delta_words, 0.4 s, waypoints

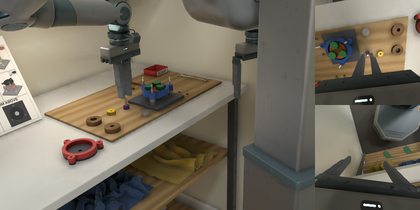R 295 454 1152, 0 100 0, -89 0 -45, 128. L -135 421 1112, -1 100 0, -66 0 -75, 20. Base. Camera 486, -3 39 92, 100 7 0

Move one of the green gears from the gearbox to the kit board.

R right 0 tipaway 0 L right 45 up 38 away 33 cw 26 open 19 B500500500
